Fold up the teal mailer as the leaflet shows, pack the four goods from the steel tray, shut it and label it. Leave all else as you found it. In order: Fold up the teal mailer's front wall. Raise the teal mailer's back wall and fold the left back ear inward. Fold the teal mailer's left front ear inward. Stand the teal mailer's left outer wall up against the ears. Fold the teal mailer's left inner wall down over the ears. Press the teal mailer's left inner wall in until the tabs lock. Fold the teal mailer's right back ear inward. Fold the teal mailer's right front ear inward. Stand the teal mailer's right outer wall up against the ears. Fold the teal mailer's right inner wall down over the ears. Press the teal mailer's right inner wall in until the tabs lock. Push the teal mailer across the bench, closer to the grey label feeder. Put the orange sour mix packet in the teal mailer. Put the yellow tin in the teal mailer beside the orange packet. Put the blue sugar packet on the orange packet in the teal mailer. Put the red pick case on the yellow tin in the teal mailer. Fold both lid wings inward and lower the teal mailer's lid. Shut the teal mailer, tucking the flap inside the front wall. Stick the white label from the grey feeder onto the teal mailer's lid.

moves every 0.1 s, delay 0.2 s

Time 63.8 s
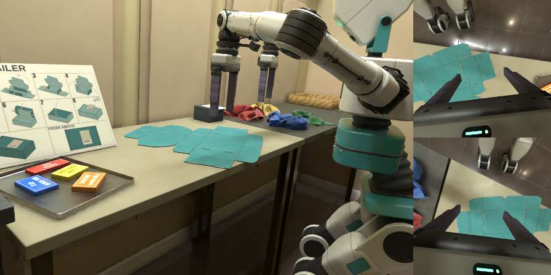C515 R565539567500600500460500408128e621483616 L518542487500600500460500408128e551485420

hold
B499500504
B497500513
B495500527
L500500499 B492500540
R499500499 L500500498 B489499551
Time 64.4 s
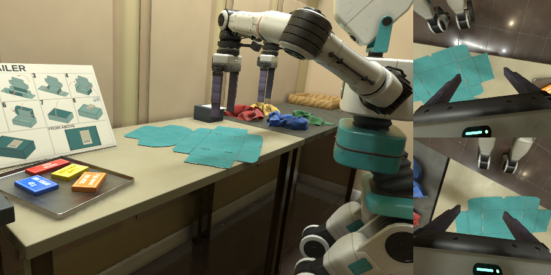C515 R564539563500600500464500407128e618483614 L520542481500600500464500407128e555485416

B488499560
B487499567
R500500499 B485499571
B485499573
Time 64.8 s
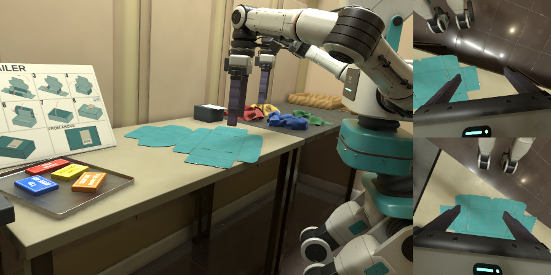C515 R559539544500600500481500402128e602483604 L530542456500600500481500402128e577485398

B485499573
L500500500 B486499570
B487499564
B489500557
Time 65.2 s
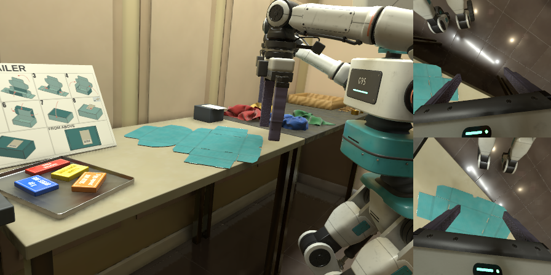C515 R558539523500600500501500400128e590483593 L547542431500600500501500400128e600485385

B490500547
B493500535
R500500501 L499500501 B495500523
B499500510
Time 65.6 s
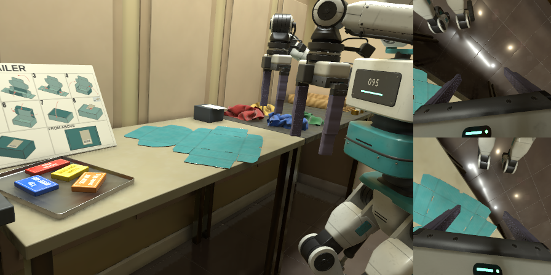C515 R560539504500600500518500402128e579483576 L565542412500600500518500402128e630485375

R499500502 L499500501 B506500503
B517500503
R499501500 B530500507
B542500511
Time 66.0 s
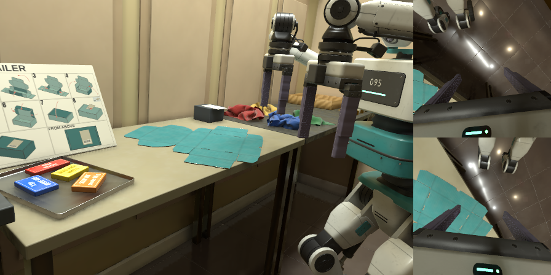C515 R557539502500600500520500402128e574483574 L565541410500600500520500402128e630485374

B551501514
L499501500 B557501515
B561501516
B562501516
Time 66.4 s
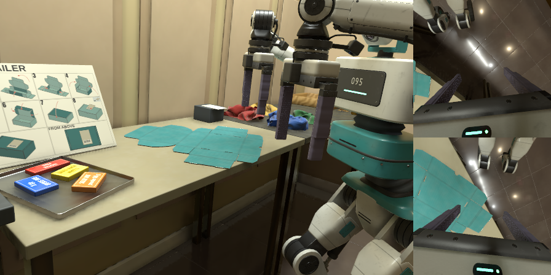C515 R536539493500600500524500403128e551483566 L547542401500600500524500403128e614485368

B560501516
B555501515
B548500513
B538500510
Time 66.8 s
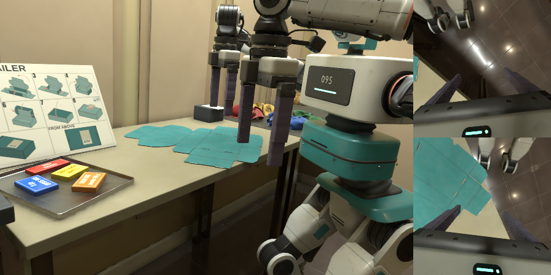C515 R513539482500600500528500404128e528483557 L528542390500600500528500404128e599485361

B526500507
B514500504
B504500499
B499500491
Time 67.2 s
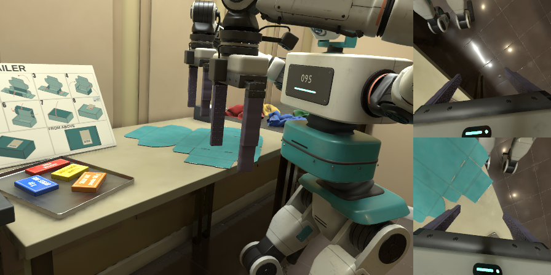C515 R498539474500600500531500405128e508483548 L516542383500600500531500405128e585485355

B499500482
B500500473
R499500501 L499500501 B500500463
B500500455
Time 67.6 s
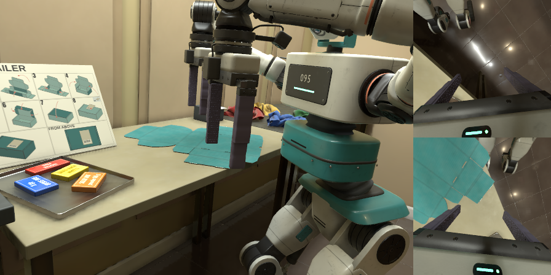C515 R499539480500600500526500403128e511483553 L512542388500600500526500403128e579485356

L500500501 B501500448
B501500441
B500500435
R500500501 L500500501 B500500430
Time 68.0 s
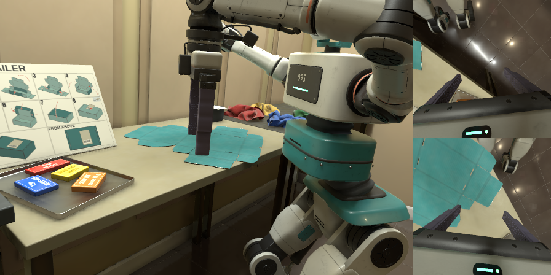C515 R500539497500600500511500401128e524483568 L498542405500600500511500401128e559485363

L500499501 B500500426
B500500422
B500500420
R501500500 B500500420
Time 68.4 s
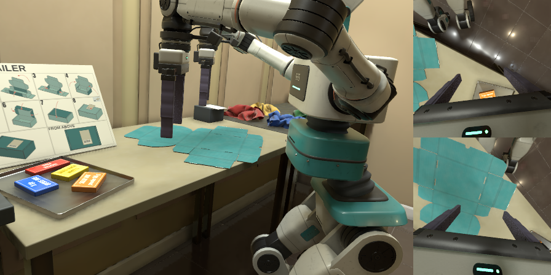C515 R506539522500600500488500401128e545483585 L483542432500600500488500401128e534485377

L500500500 B500500421
B500500423
B500500425
B500500429
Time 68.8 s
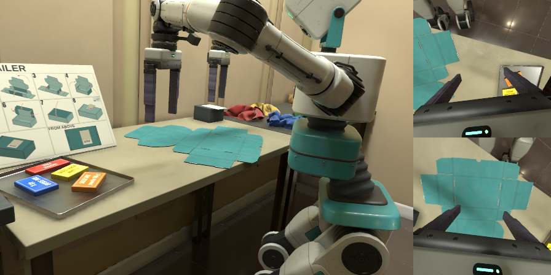C515 R517539543500600500467500406128e565483595 L475542460500600500467500406128e516485393

B500500433
B500500439
B500500446
L500500499 B500500454
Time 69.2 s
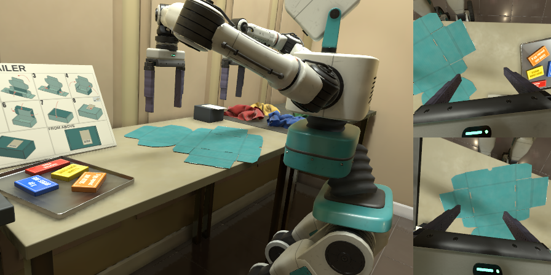C515 R534539563500600500446500416128e597483602 L474542492500600500446500416128e495485421

B500500462
B500500470
R499500499 B500500479
L500500499 B500500489
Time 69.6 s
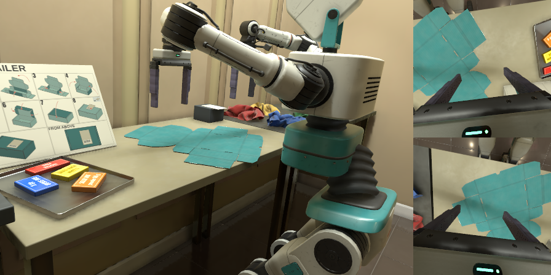C515 R544539571500600500436500423128e612483603 L476542508500600500436500423128e489485435

hold
L499500499
hold
hold
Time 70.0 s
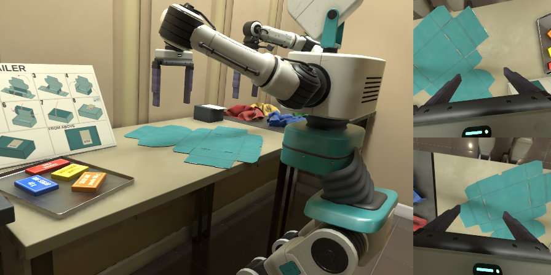C515 R546539572500600500434500424128e614483602 L477542510500600500434500424128e488485437

hold
R501504495500504500460 L506504503501491496460
R502508489500508501460 L513509507502481492460
R504512483500513501460 L518514510503474489460
R505515479499516501500 L521516511504469488500
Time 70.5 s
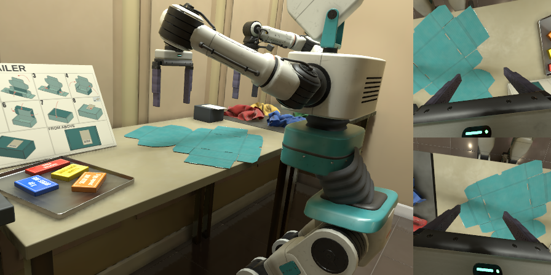C515 R546540570500600500431500427128e614483602 L478543511504600501442503419128e487486437

R505517477499517501460 L523516512504467487500e498509489
R505517477499518501472 L523516512505466486460e499508486
R505517477499518502500 L522517512505466486464
R505517476499518502500 L522516512504466486500
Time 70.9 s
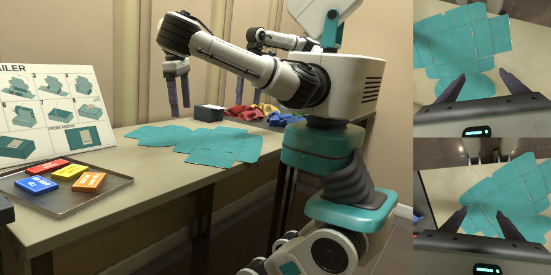C515 R548547561498600500416498446087e613483602 L488550517519597513487516402081e487490433

R506517477499518501500 L523516512504467486500
R506517477499518501500 L523516512504467486500
R505517477499518501500e491494493 L522517512504466486500
R505517477500518501500 L522516513505466486500e503508481
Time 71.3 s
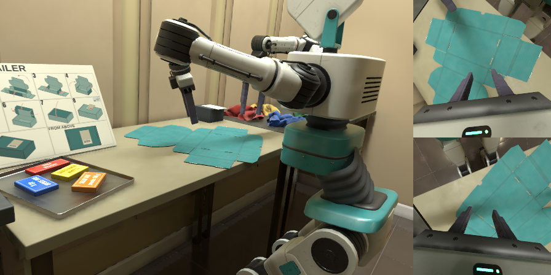C515 R551554551496600500404496471061e610482601 L497557522527591532540519411056e487496425

R505516477500518501500 L522516512505466486500e504504484
R505516477499517502500 L522516512504467486500
R505516479499516502500 L519516511504469487500
R504515481499516501500 L517515509504471488500
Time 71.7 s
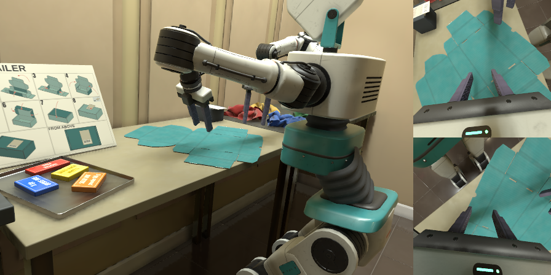C515 R554562541494600501400494498061e604479596 L507565528523583552582512444056e488498419

R504517484499513501500 L513519506503479491500e498511503
R503522488499509501500 L508526504e495516506
R501523493499505500500 L502529501500498499500e496514508
R500519497500502500500 L499526498
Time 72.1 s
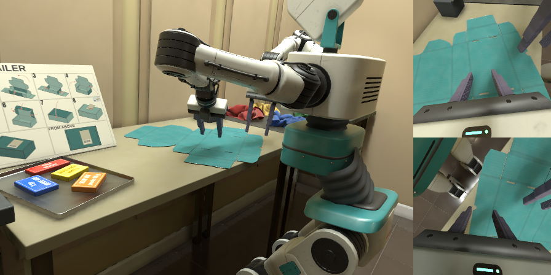C515 R556568534492600502402492517061e600479593 L513571531515577562597501476056e488500419

R500512500 L499518497
hold
hold
hold
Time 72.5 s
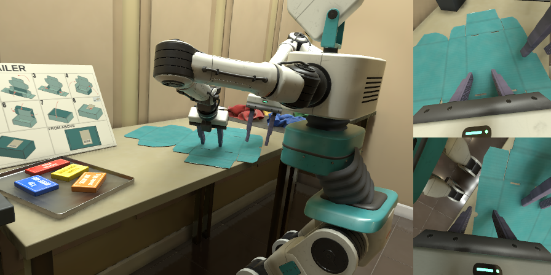C515 R556576532492600502403492522061e595482592 L514579532515575564597501477056e487505420

R500500500
R499506500
R496517501
R493519502
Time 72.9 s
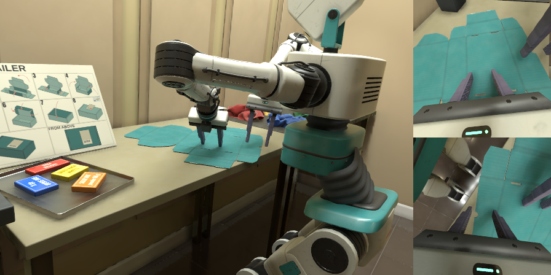C515 R556578532492600502403492522061e595483592 L514579532515575565597500477056e487505419

R489509503
R487502504
R487499504
R493492502501500504500
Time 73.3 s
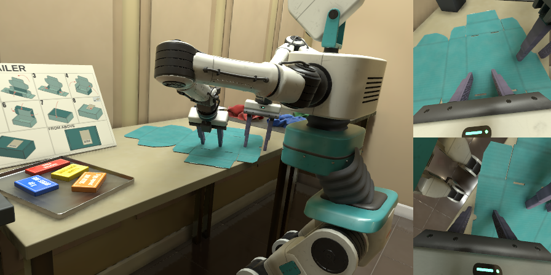C515 R554581533494600501403494522062e593486592 L514579532515575565597500477056e487505419

R492483502502500507500
R490476503503500511500
R486472504503501514500
R482471505503501513500e514479498 L500513497497500500500
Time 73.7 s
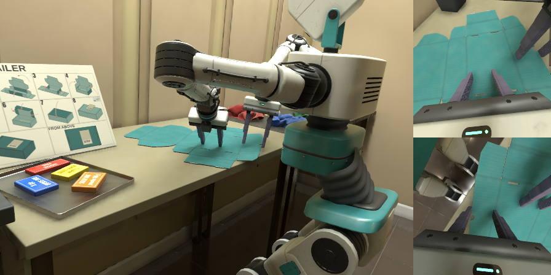C515 R553576533487599503403487521062e596482592 L514579532515575565597501477055e487505419

R477473506502500510500e510483496
R473482507500500503500
R469494508498500494500
R470507508497500490460
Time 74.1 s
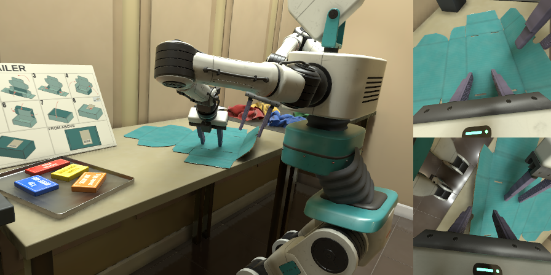C515 R546565534478597505405477521062e599476591 L514579532515575565597500478055e487505419

R475519507497501491500
R485533505498501494500
R495547503499501498500
R493500503501500504506 L498502501500500499500
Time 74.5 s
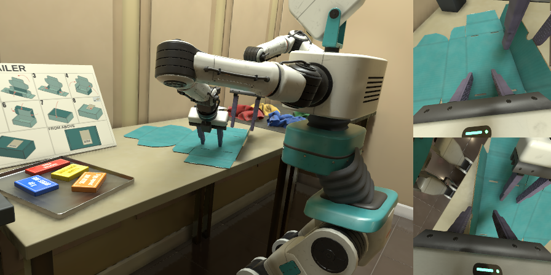C515 R542565535502600499402502521058e591482589 L514579532514575565597501478055e487505419

hold
hold
hold
hold
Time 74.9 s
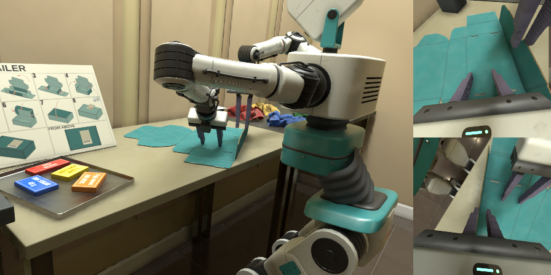C515 R541563535501600500402501521023e592481588 L514579532515574565597500478055e487506418

hold
hold
hold
R513504497 L498509499497500501500
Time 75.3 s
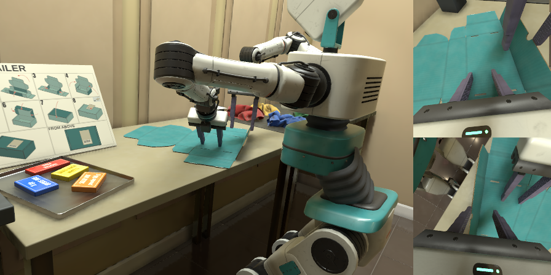C515 R541564535500600500402500521064e592481589 L514579532515574565597500478055e487505418

R527508493500501501500 L497515498496499501500
R526519494500501500497 L497516498496499501500
R515528497
R506521499
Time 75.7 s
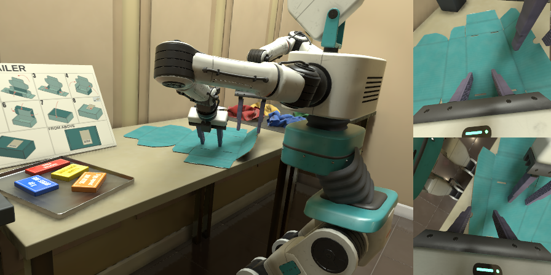C515 R550568533498600500403498522064e595481591 L514579532515575564597500478055e487505419

hold
hold
hold
hold
hold
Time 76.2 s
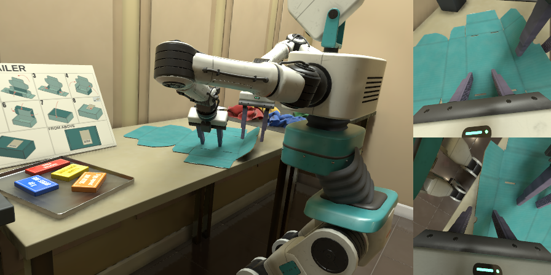C515 R552573533499600500403499522061e594483591 L514579532515575565597500478055e487505419

hold
hold
R498501502
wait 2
R499501501
hold
R498501501
R491496502500499502500
R485491504501499504500e501492497
